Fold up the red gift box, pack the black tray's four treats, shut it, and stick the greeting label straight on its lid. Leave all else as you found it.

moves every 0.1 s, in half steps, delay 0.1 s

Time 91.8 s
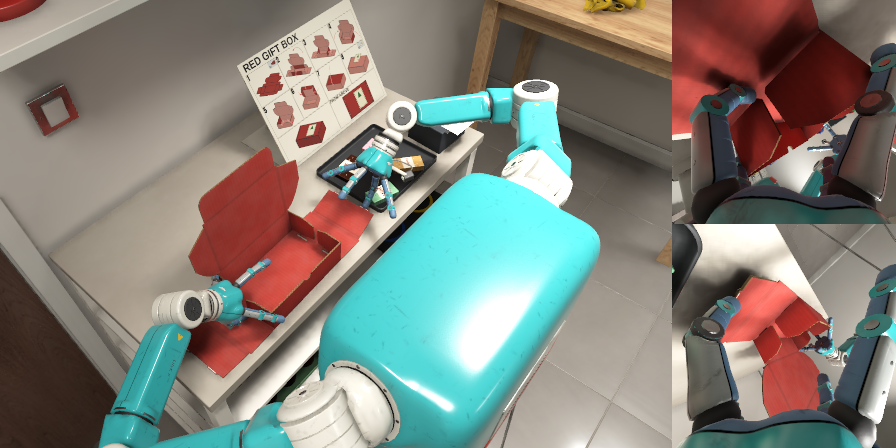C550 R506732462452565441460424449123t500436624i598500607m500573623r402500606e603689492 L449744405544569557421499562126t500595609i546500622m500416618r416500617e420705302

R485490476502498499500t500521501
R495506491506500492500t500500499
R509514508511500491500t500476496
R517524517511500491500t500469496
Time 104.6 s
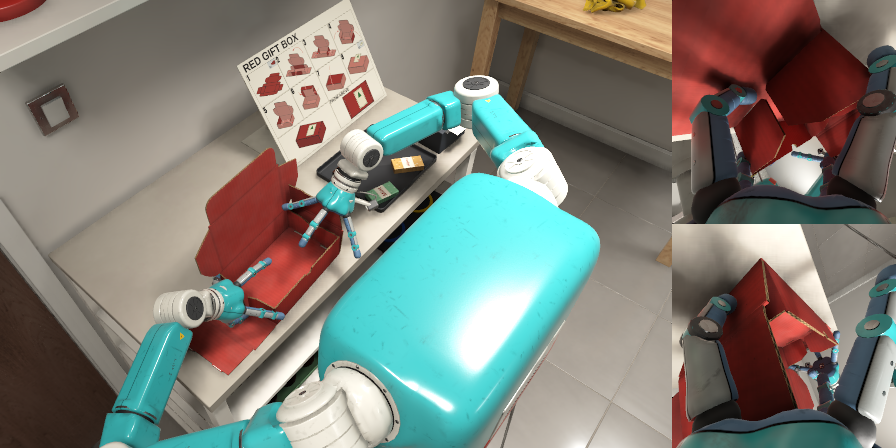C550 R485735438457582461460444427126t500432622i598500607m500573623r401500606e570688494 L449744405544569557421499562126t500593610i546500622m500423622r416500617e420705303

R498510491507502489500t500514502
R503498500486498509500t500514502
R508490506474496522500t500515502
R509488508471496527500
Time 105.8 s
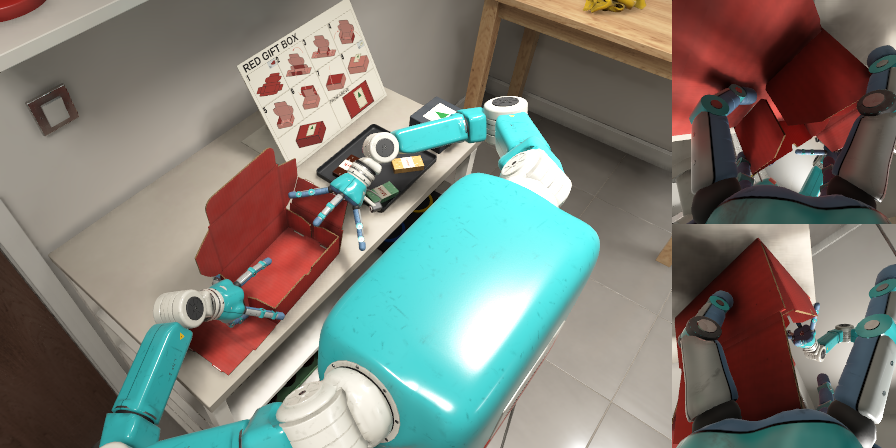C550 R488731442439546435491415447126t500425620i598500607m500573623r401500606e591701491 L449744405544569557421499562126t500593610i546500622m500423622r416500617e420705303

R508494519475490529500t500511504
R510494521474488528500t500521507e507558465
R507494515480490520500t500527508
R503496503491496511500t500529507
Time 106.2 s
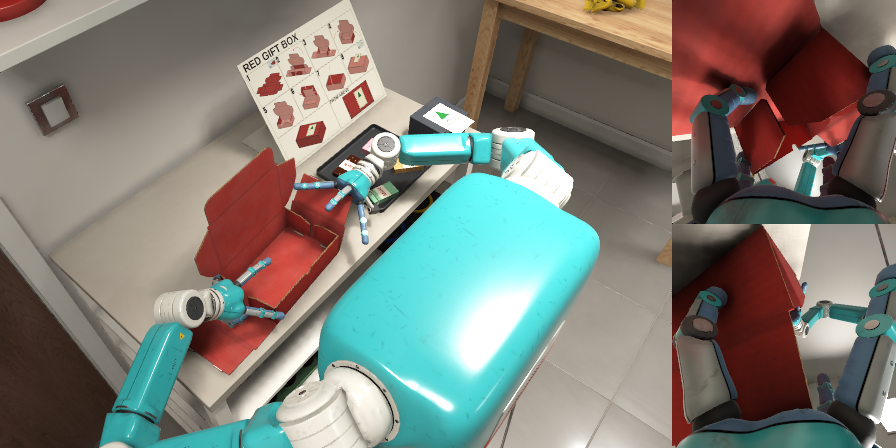C550 R490729447438520424513407465126t500426620i598500607m500573623r401500606e595715483 L449744405544569557421499561126t500593610i546500622m500423622r416500617e420705303

Rt500527504 Li506500502
R498496494498498501500t500519502
Rt500508499 Li508500502
Rt500496497 Li512500501
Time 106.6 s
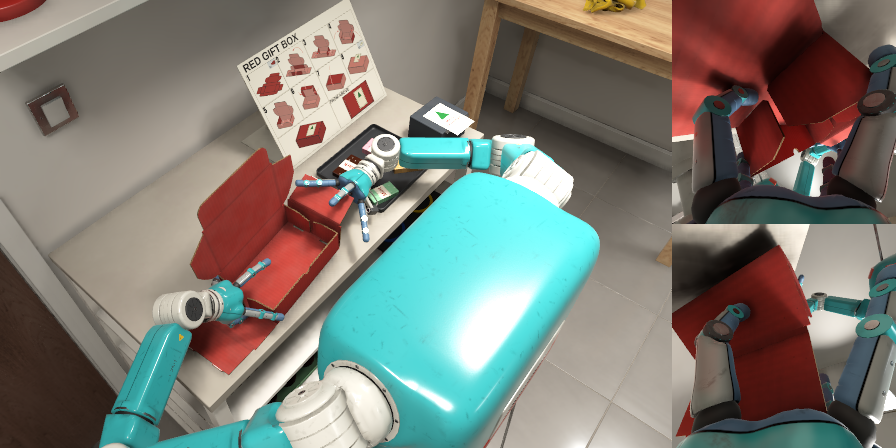C550 R490729448438515423517407468113t500446626i598500607m500573623r401500606e595717482 L449744405544569557421499562126t500594609i544500623m500422622r416500617e420705302

Li517500499
R499496493 Li519500499
Rt500490499
Rt500487498
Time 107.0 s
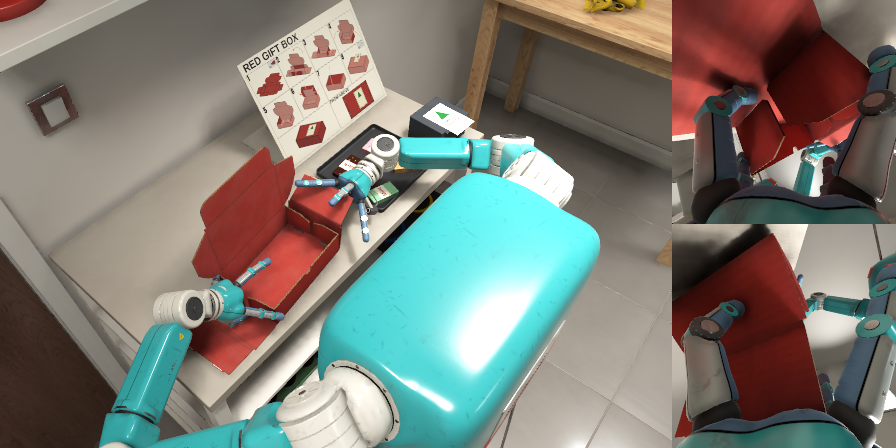C550 R490729448438515423518407468120t500439623i598500607m500573623r401500606e595717482 L449744405544569557421499561126t500593610i545500623m500422622r416500617e420705303

Rt500488498
Rt500496500
Rt500507503
Rt500518505
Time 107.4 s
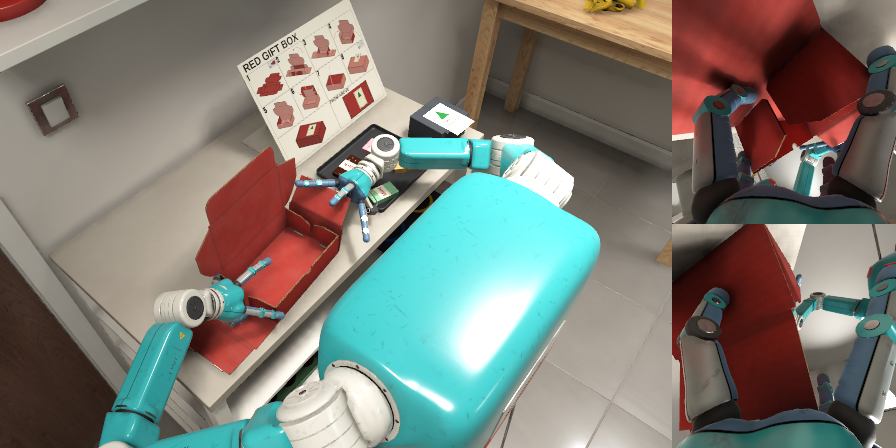C550 R490729448439514422518407469126t500425621i598500607m500573623r401500606e595717482 L449744405544570557421499561126t500593610i546500623m500423623r416500617e420705303

Rt500520505
hold
hold
Rt500506500
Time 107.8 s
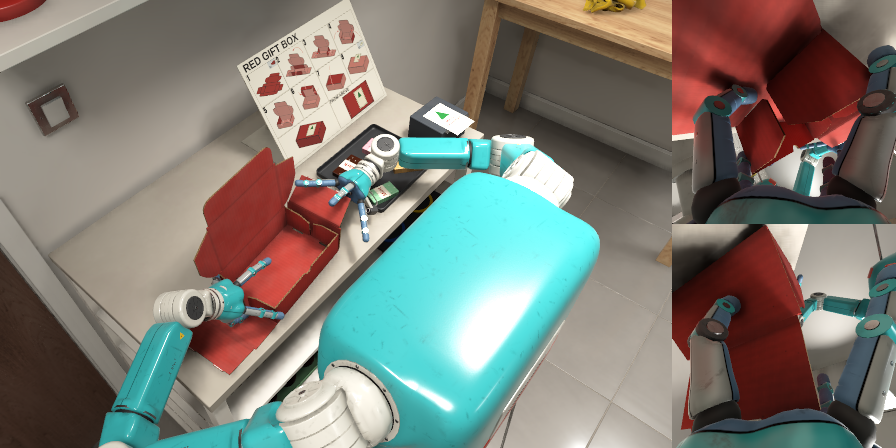C550 R490729448438515423518407468125t500435624i598500607m500573623r401500606e595717482 L449744405544570557421499561126t500593610i545500623m500423622r416500617e420705303

hold
hold
hold
hold
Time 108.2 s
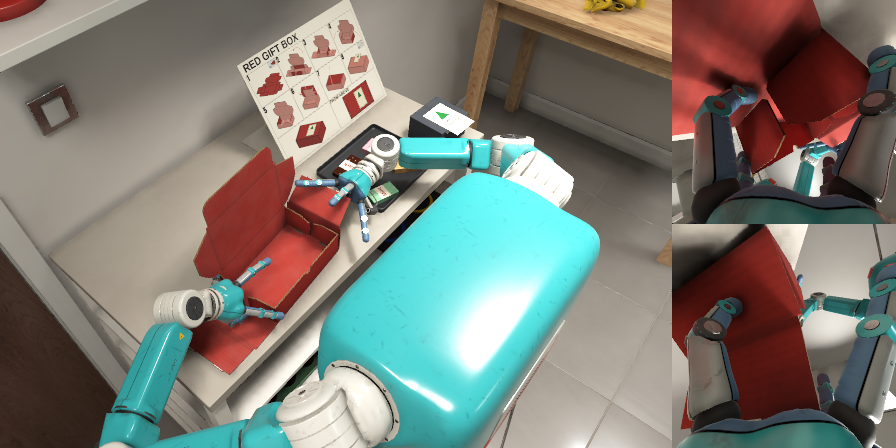C550 R490729448438515423518407468123t500437624i598500607m500573623r401500606e595717482 L449744405544569557421499561126t500593610i545500623m500423622r416500617e420705303

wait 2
R505496509500496497500 L501510502
R511496522502496496500 L503512503
R515498530499500490500t500497499
R519500531497502484500t500494498 L503514503i506500500
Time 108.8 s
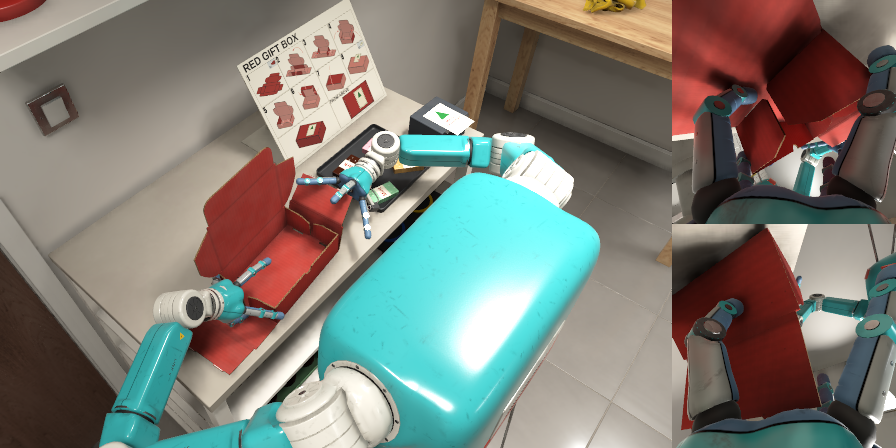C550 R492729450440516422517407468121t500439624i598500607m500573623r401500606e595716483 L449744405544569557421499561126t500593610i545500623m500423622r416500617e420705303

R524500535497502481500t500491497 Li510500500
R527500535499500480500t500497499 L503514503i515500500
R526496533499502480500t500501501 Li517500499
R523492530502502480500t500504501e514462517 Li518500499
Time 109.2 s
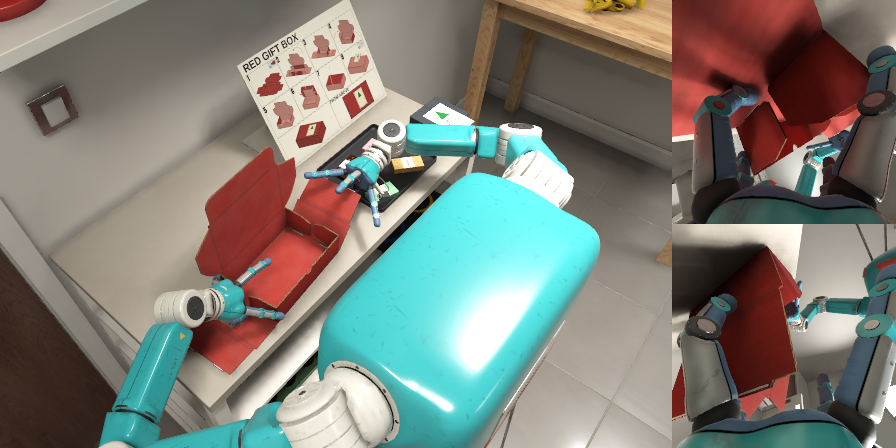C550 R497729457441523422504405469126t500432621i598500607m500573623r401500606e598711485 L449744405543570557421499561126t500593610i544500622m500423622r416500617e420705303

R519486526506502485500t500503501e511458517
R514480520508502488500
R504470502509502492500
R493460485510500497500
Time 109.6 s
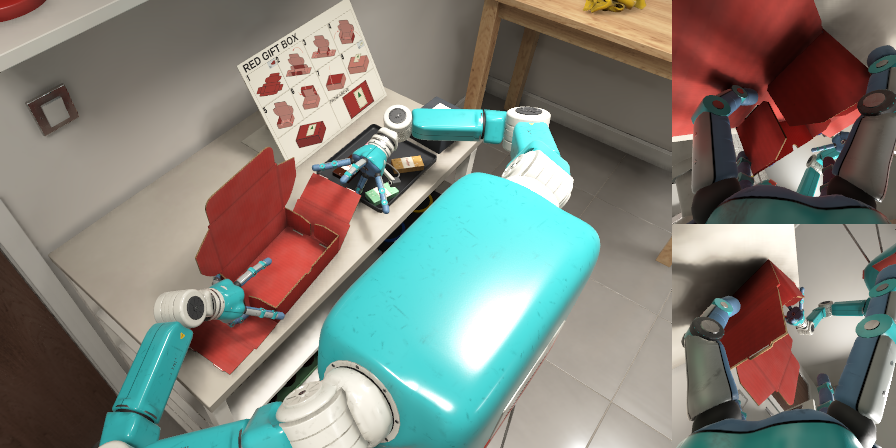C550 R501727463443533425491406466124t500435623i598500607m500573623r401500606e601702488 L449744406543570557421499561126t500593610i544500622m500423622r416500617e420705303

R484456475510500499500
R479458466510502499500
R475464461512502498500
R472468458513502497500
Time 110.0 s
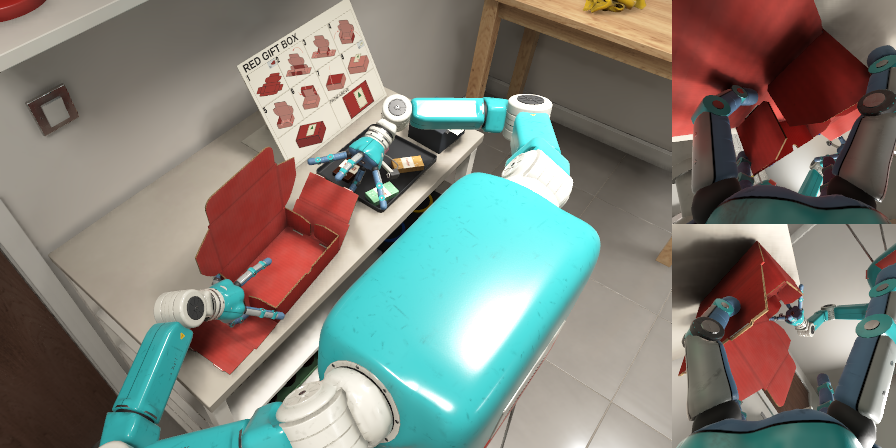C550 R498719458443539428489409459124t500435623i598500607m500573623r401500606e600696491 L449744406543570557421499561126t500593610i544500622m500423622r416500617e420705303

R471474456513502497500
R471480456513502497500t500503500e465470514
R471486456513502497500t500505500
R473490462512504495500t500508500
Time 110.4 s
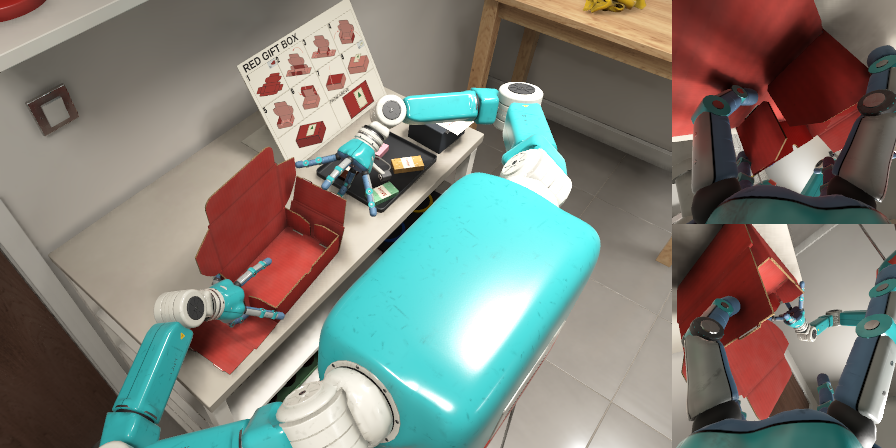C550 R492713448443548433487414450124t500435623i598500607m500573623r401500606e594690494 L449744406543570557421499561126t500593610i544500622m500423622r416500617e420705303

R485494479507502496500t500508500
R495496494
R500498500t500502500
Rt500497501
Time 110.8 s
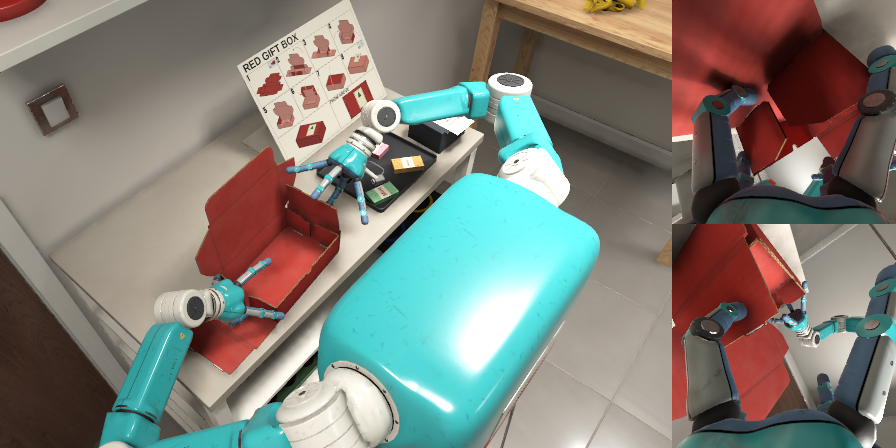C550 R488712443443553437484418445117t500443623i598500607m500573623r401500606e588687495 L449744406543570557421499561126t500593610i544500622m500423622r416500617e420705303

Rt500491500
Rt500486499
R501500502t500485498
R500502503t500488498
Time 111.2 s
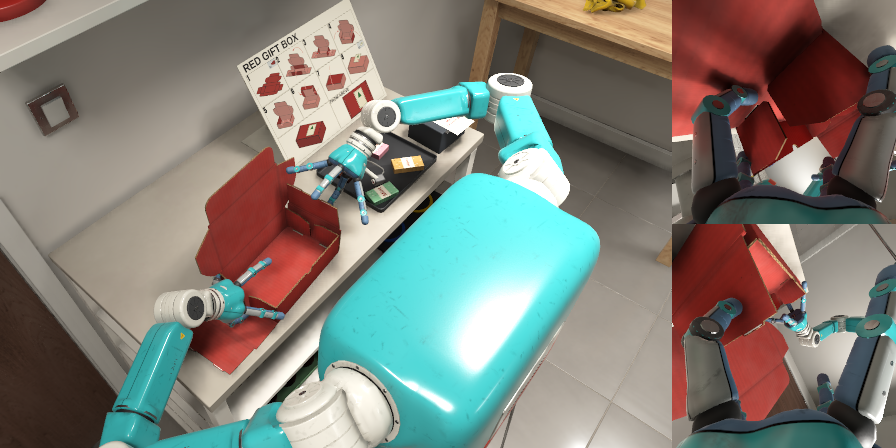C550 R488712443443553437484418445122t500437623i598500607m500573623r401500606e588687495 L449744406543570557421499561126t500593610i544500622m500423622r416500617e420705303

Rt500497500
Rt500509502
R500498500
hold
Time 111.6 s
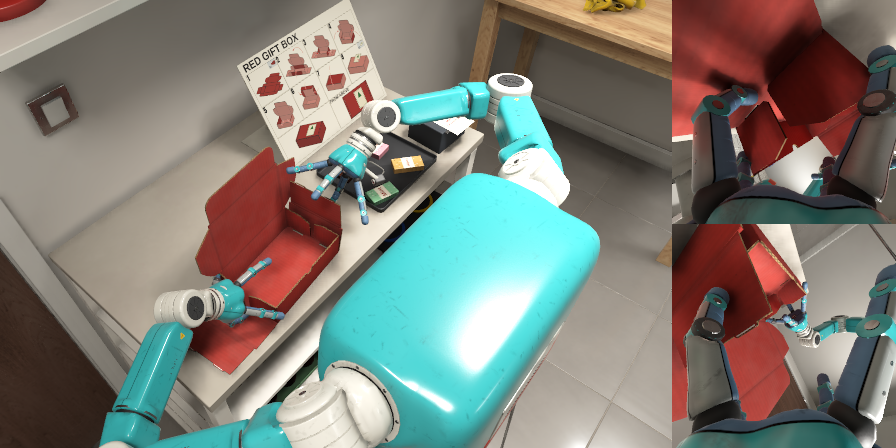C550 R488713444443553437484418445126t500426622i598500607m500573623r401500606e588687495 L449744406543570557421499561126t500593610i544500622m500423622r416500617e420705303

Rt500506500
hold
R495494491502502499500t500503499
R488490476505502496500t500504499
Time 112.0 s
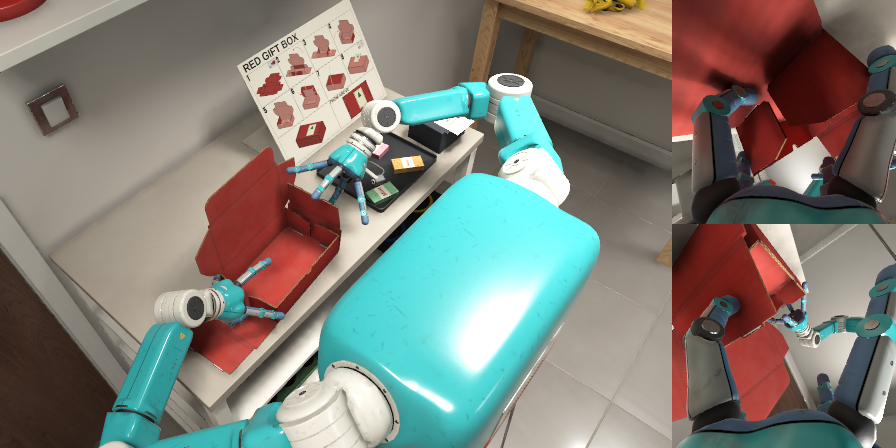C550 R488713444443553437484418445125t500434623i598500607m500573623r401500606e588687495 L449744406543570557421499561126t500593610i544500622m500423622r416500617e420705303

R482488466507502496500t500505499
R475490461509504495500t500508500
R472500461512504492500t500508501
R472512461514504491500t500506502
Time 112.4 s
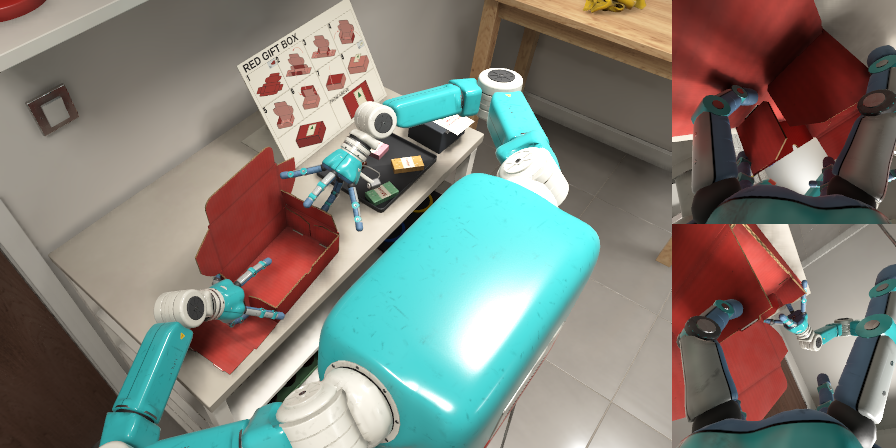C550 R485711437444558441480421442120t500440621i598500607m500573623r401500606e581684496 L449744406543570557421499561126t500593610i544500622m500423622r416500617e420705303

R473524462515504490500t500502503
R476532468514504488500t500496503
R478538474514504488500t500489501
R484544482515504490500t500484498
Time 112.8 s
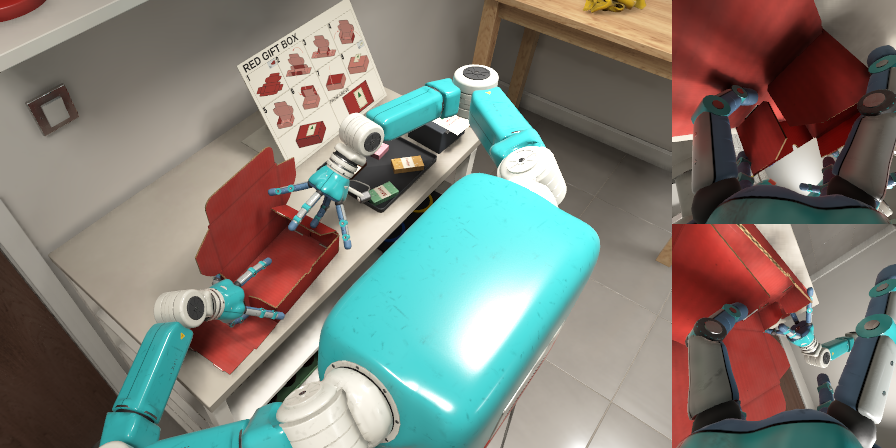C550 R479716429447568449473430434117t500443624i598500607m500573623r401500606e568682495 L449744406543570557421499561126t500593610i544500622m500423622r416500617e420705303

R490546488514504491500t500480494e463504490
R496546495512504492500t500483493
R501518504506502498500t500491494
R508476512495498507500t500500497
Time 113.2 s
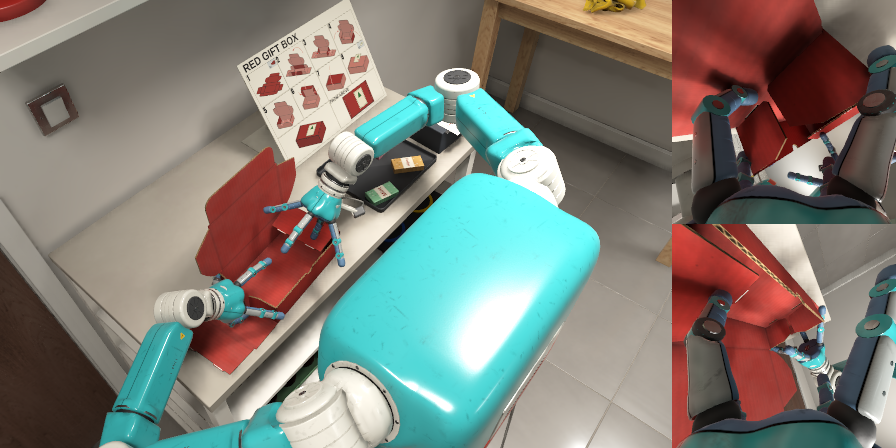C550 R476726426451577459466439428126t500425621i598500607m500573623r401500606e560683493 L449744406543570557421499561126t500593610i544500622m500423622r416500617e420705303

R515448521486496514500t500505500
R526442533481494521500t500511503
R533454542479490525500t500520505
R537472550478488529500t500526506
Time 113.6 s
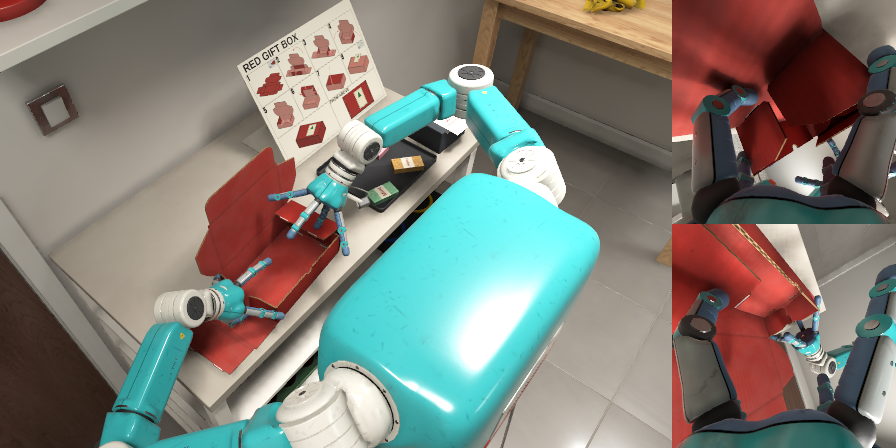C550 R480718431445568452474431432126t500427620i598500607m500573623r401500606e570681495 L449744406543570557421499561126t500593610i544500622m500423622r416500617e420705303

R533496551479490531500t500527504
R526520546478490529500t500519501
R518536537476488528500t500502499
R512544529475486526500t500480497
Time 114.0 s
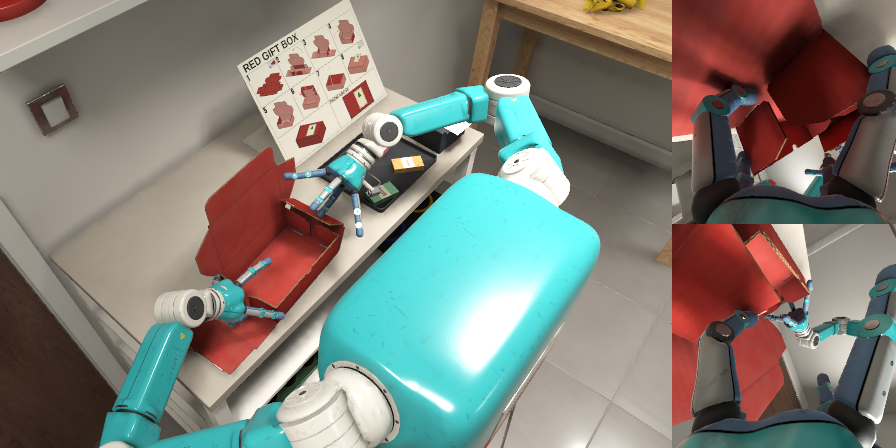C550 R487716441437547438495418443102t500458625i598500607m500573623r401500606e589690494 L449744406543570557421499561126t500593610i544500622m500423622r416500617e420705303

R508546525475486524500t500468495
R504544526474486522500t500462491
R501536523477490517500t500469490
Rt500470491
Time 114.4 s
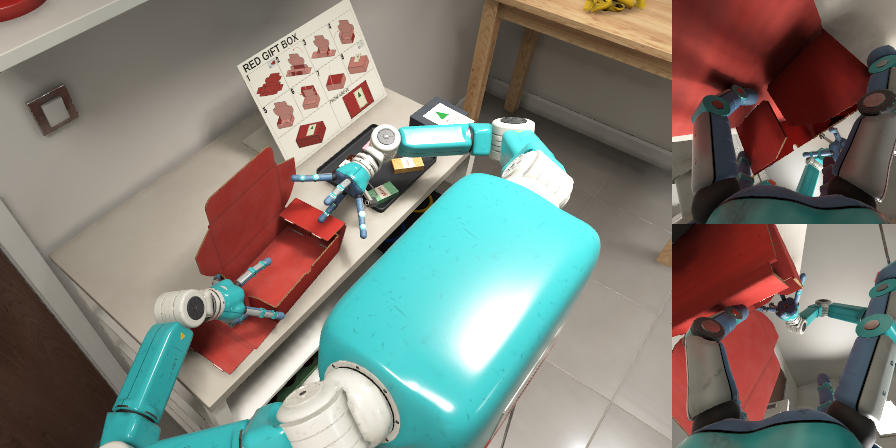C550 R489723446437525426514410459115t500444623i598500607m500573623r401500606e594711486 L449744406543570557421499561126t500593610i544500622m500423623r416500617e420705303

R495526504
Rt500467489
Rt500466489
R493512501t500465489
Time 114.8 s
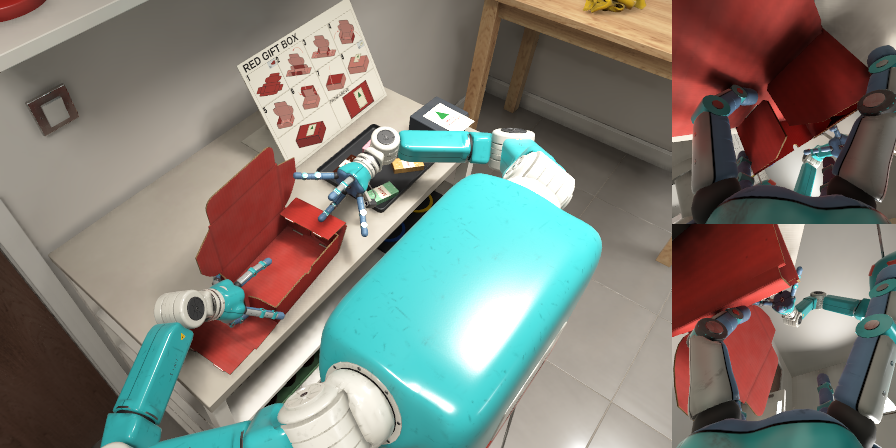C550 R490724448438516423520409465114t500446624i598500607m500573623r401500606e594714484 L449744405543569558421499561126t500593610i544500622m500424623r416500617e420705303

R493488501500498497500t500464488e496486508
R498470507503502495500t500465487e501466517
R506466516507504489500t500469486
R516470525510504487500t500483491
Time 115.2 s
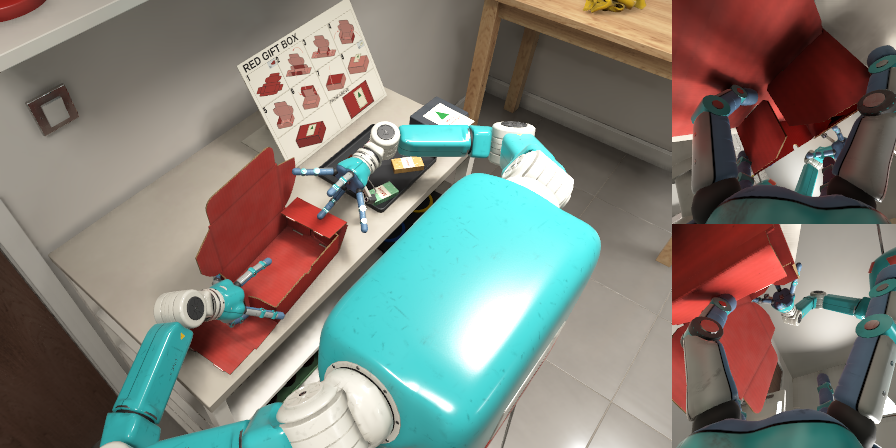C550 R489720448438518424518409463126t500426621i598500607m500573623r401500606e595710486 L449744405544569557421499561126t500593610i544500622m500424623r416500617e420705303

R522476532512506487500t500505501
R525492536512506487500t500516509
R528504539508504488500t500521510
R530518545505502490500t500519507
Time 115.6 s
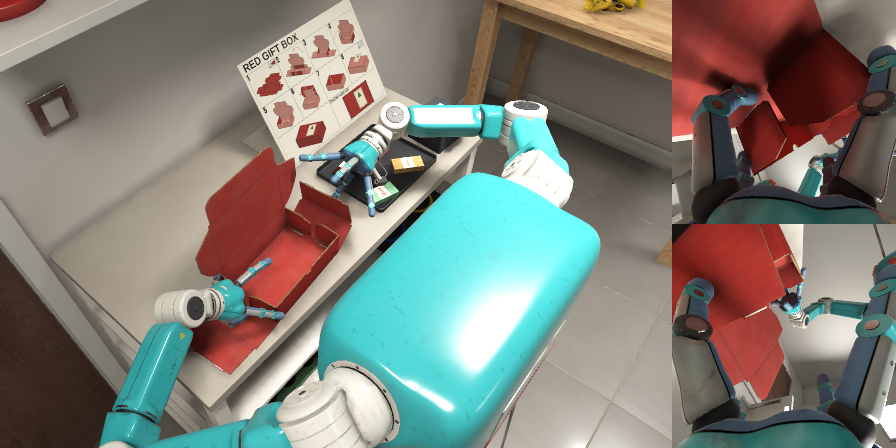C550 R493716454437529428508410456126t500414615i598500607m500573623r401500606e600700490 L449744405543570557421499561126t500593610i544500622m500424623r416500617e420705303

R533530551500500494500e523494496
R528528542499500496500t500505501
hold
R501502504500500500500
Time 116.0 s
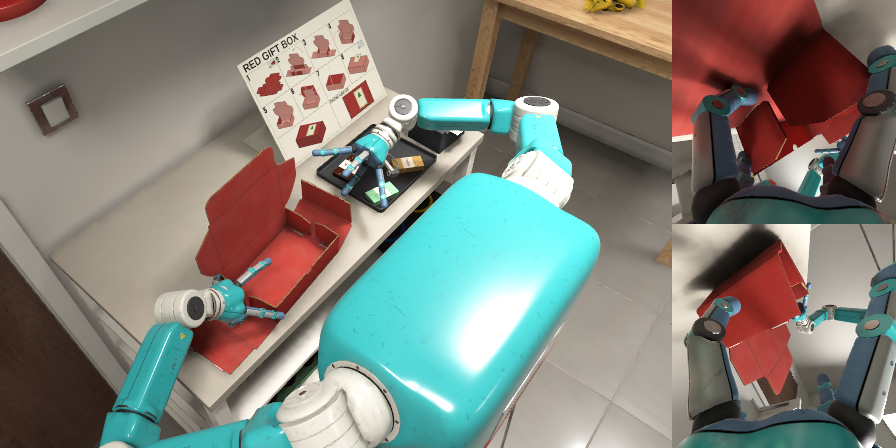C550 R501722465438535430501411454124t500436623i598500607m500573623r401500606e604698489 L449744406543570557421499561126t500593610i544500622m500424623r416500617e420705303

hold
R500498500
Rm500496501
Rm500481505
Rm500481505
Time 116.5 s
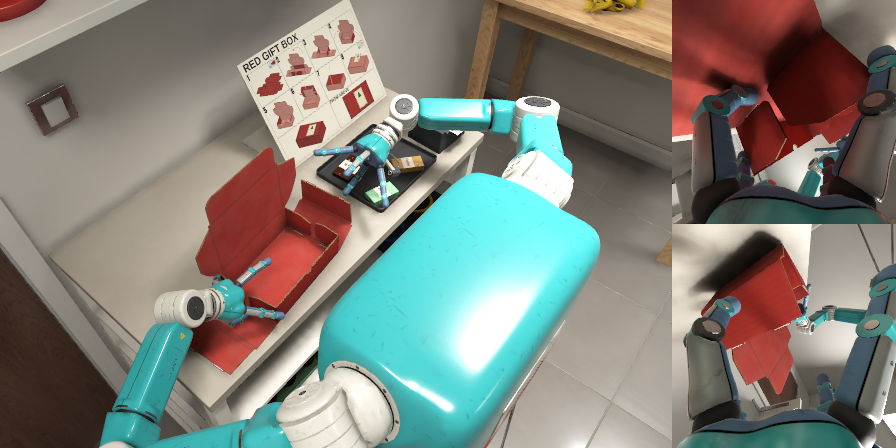C550 R501722465438535430502411454123t500435623i598500607m500572623r401500606e605698489 L449744406543570557421499561126t500593610i544500622m500424623r416500617e420705303

Rm500481504
Rm500480502
Rm500480501
Rm500481499
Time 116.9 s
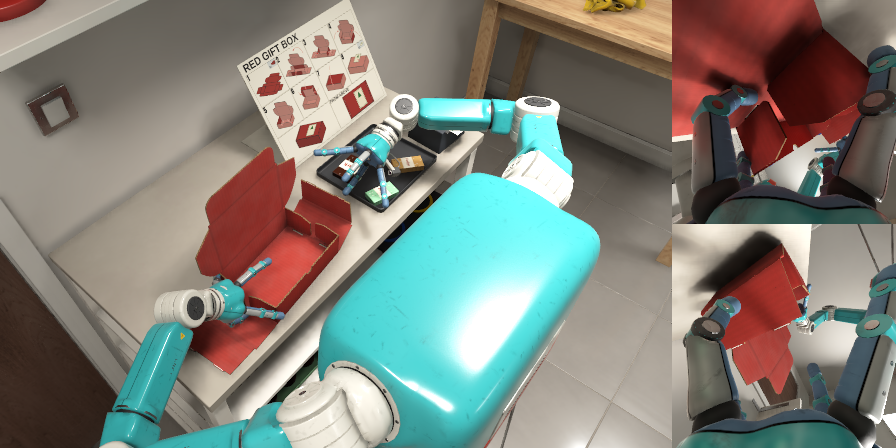C550 R501722465438535430501411454101t500435623i598500607m500550628r401500606e605698489 L449744406543570557421499561126t500593610i544500622m500424623r416500617e420705303

Rm500482499
Rm500484498
Rm500486498
Rm500486497
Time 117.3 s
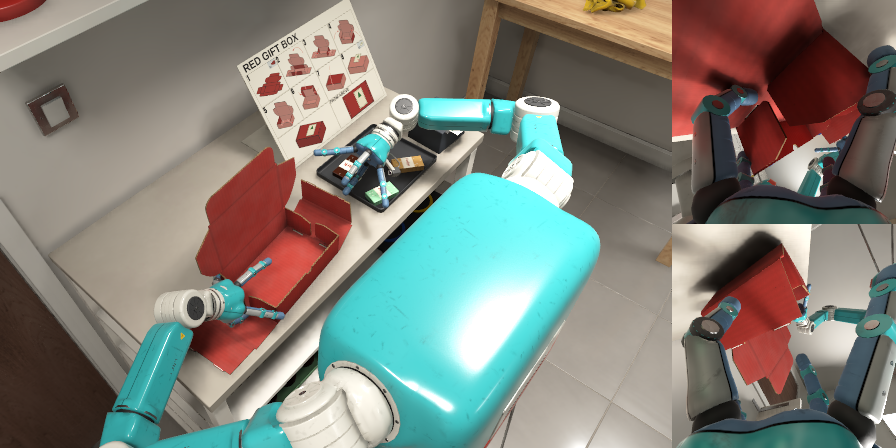C550 R501722465438535430501411454079t500435623i598500607m500528628r401500606e605698489 L449744406543570557421499561126t500593610i544500622m500424623r416500617e420705303

Rm500486497
Rm500487496
Rm500489497
Rt500499500
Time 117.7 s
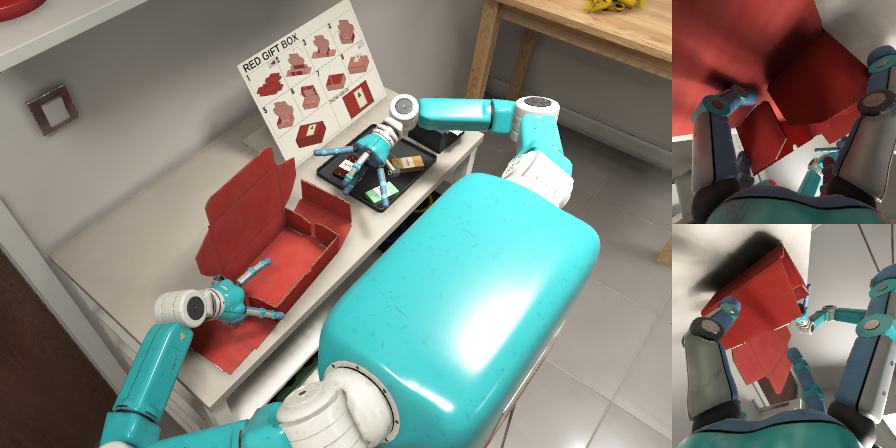C550 R501722465438535430501411454063t500435623i598500607m500512624r401500606e605698489 L449744406543570557421499561126t500593610i544500622m500424623r416500617e420705303

hold
hold
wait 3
Rt500501500
hold
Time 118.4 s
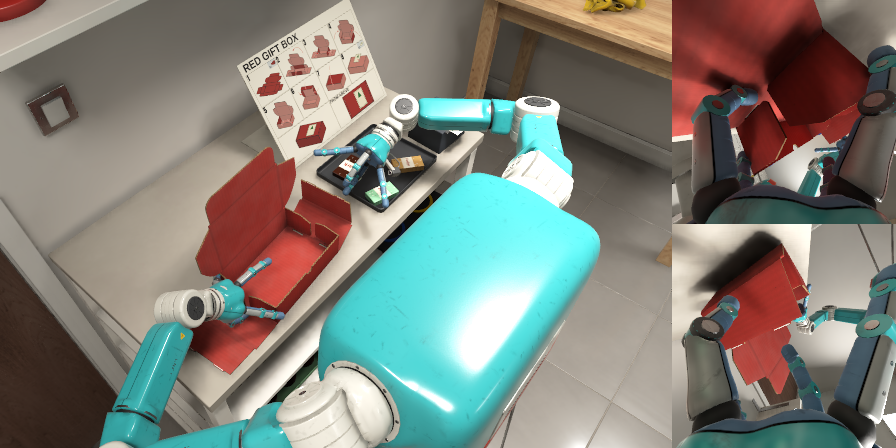C550 R501722465438535430501411454057t500435623i598500607m500505622r401500606e605698489 L449744406543570557421499561126t500593610i544500622m500424623r416500617e420705303

hold
R497524500501500502500
R494548500503500503500
R495554497
R495546494
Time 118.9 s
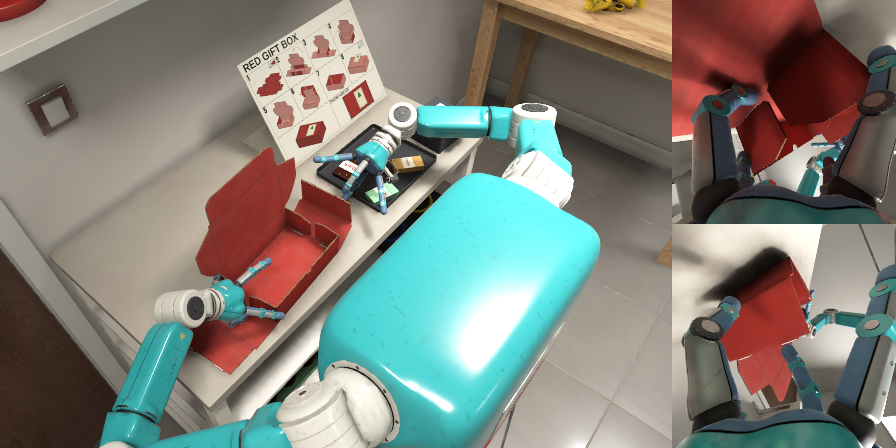C550 R500729465438535430503412453057t500435623i598500607m500505622r401500606e604701488 L449744406543570557421499561126t500593610i544500622m500424623r416500617e420705303

R489522483
R480498473
R475484464e482494507
R474482459
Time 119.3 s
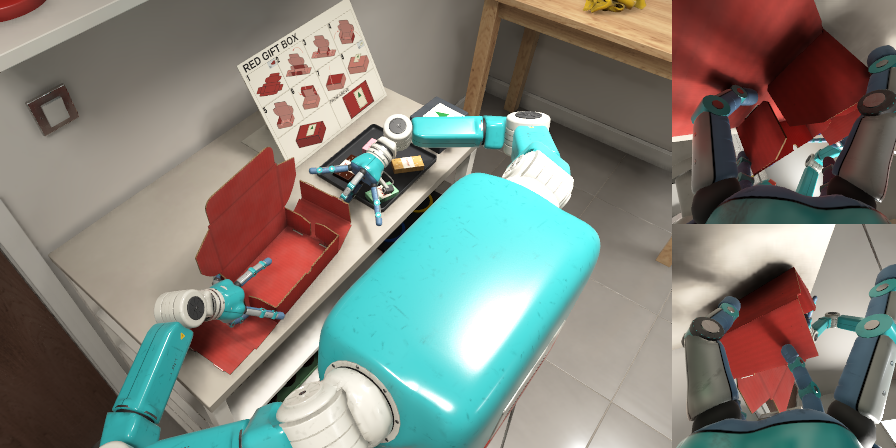C550 R497732460438535430503412453056t500435623i598500607m500505622r401500606e602705487 L449744406543570557421499561126t500593610i544500622m500424623r416500617e420705303

R474486459
R472490461m500501499
R472494461507502496500
R473498462515506493500
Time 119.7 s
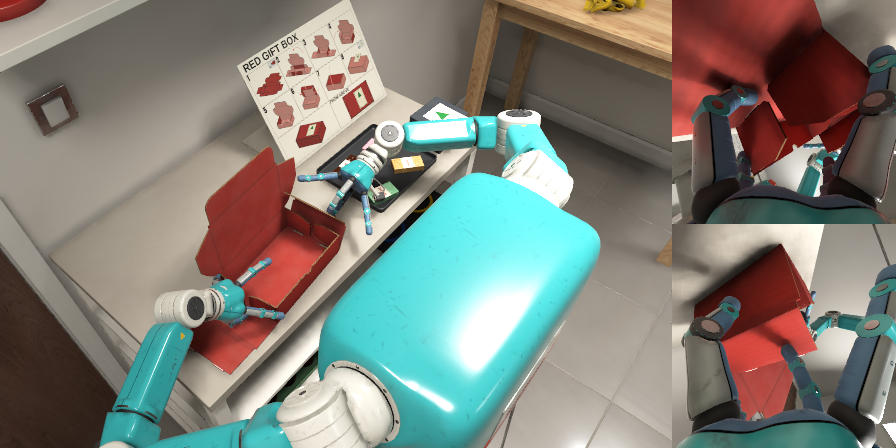C550 R491730452438536431502412452056t500435623i598500607m500505622r401500606e597705488 L449744406543570557421499561126t500593610i544500622m500423623r416500617e420705303

R476500465522508486500m500502501
R479502466527510482500
R480506467530512480500m500502502
R481510469530514480500m500501503
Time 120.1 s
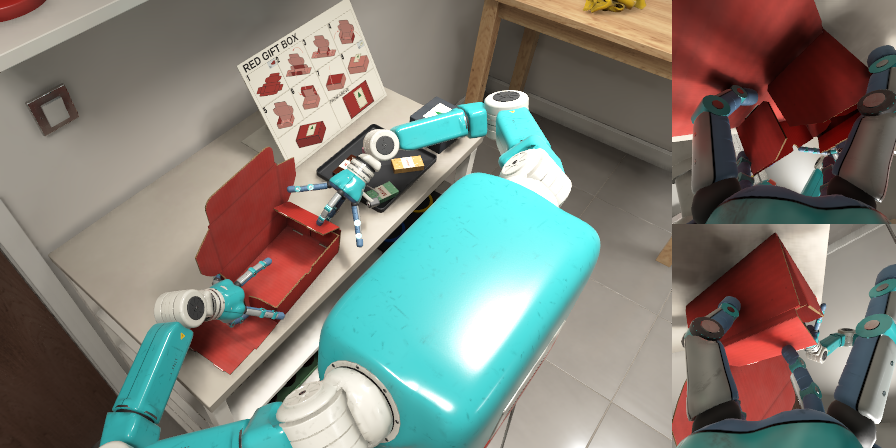C550 R486731444438554443490422438057t500435623i598500607m500506622r401500606e590696492 L449744406543570557421499561126t500593610i544500622m500423623r416500617e420705303

R485512476530514480500m500499502
R489514483530514477500m500498501
R488516486530514477500m500497499
R490518488530514480500m500497497
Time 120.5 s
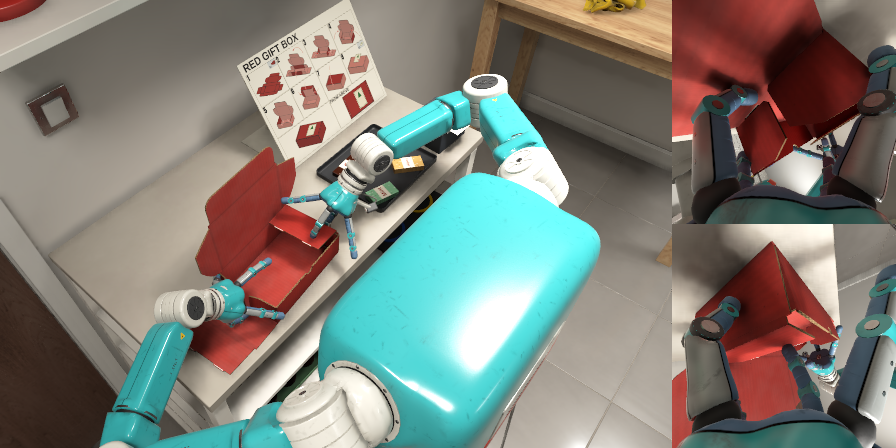C550 R483734439444574464472442424057t500435623i598500607m500505624r401500606e577688495 L449744406543570557421499561126t500593610i544500622m500423623r416500617e420705303

R492520488530514480500m500501498
R491520489532514478500m500505500
R492520491532512478500m500506500
R494520492527512480500m500506500
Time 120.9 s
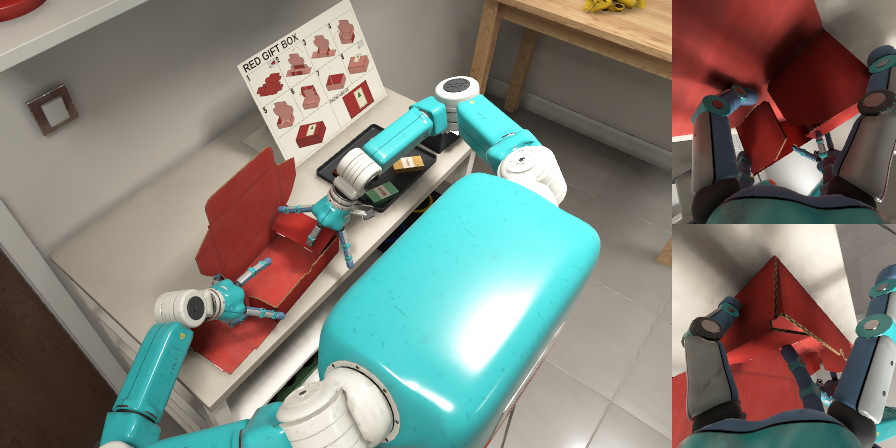C550 R481739437454588488457466416057t500435623i598500607m500506622r401500606e561688492 L449744406543570557421499561126t500593610i544500622m500423623r416500617e420705303

R496512495517508489500m500503501
Rm500500502
R501500502502500499500m500492499
R501500502t500499500m500492499
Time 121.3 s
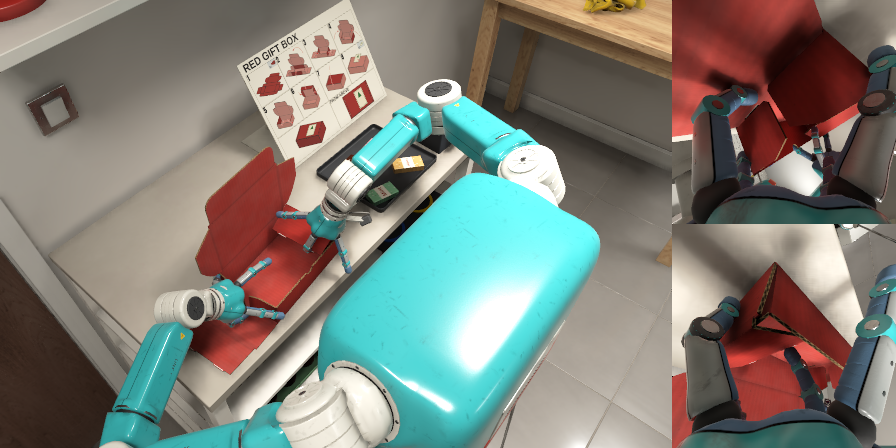C550 R481741436460592499451478416061t500435623i598500607m500509622r401500606e552687489 L449744406543570557421499561126t500593610i544500622m500423623r416500617e420705303

Rm500492499
Rt500497500m500492499
Rt500494499m500494498
Rt500494499m500498497
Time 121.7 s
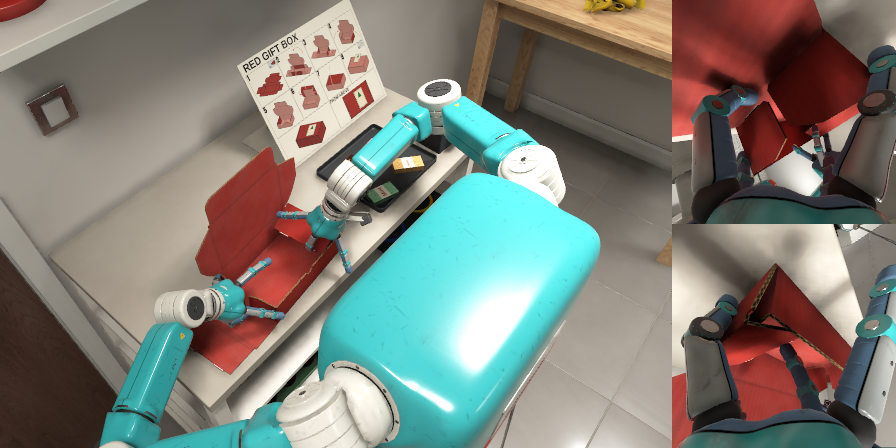C550 R481742436460592500451479415057t500432623i598500607m500502623r401500606e551687489 L449744406543570557421499561126t500593610i544500622m500423623r416500617e420705303

Rt500494499m500506501
Rt500497500m500508501
Rt500502501m500508501
Rt500507502m500508501
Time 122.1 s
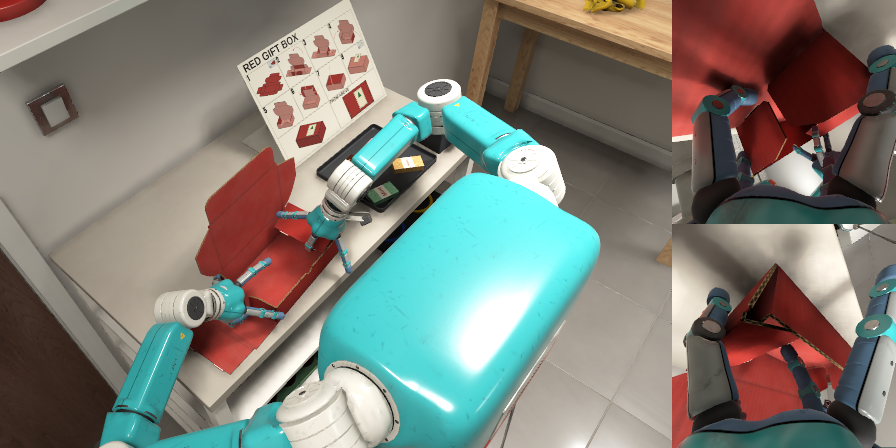C550 R481742437460592500451479416067t500425622i598500607m500505622r401500606e551687489 L449744406543570557421499561126t500593610i544500622m500423623r416500617e420705303

Rt500509501m500507501
Rt500508500m500503501
Rm500497500
Rt500502499m500492499
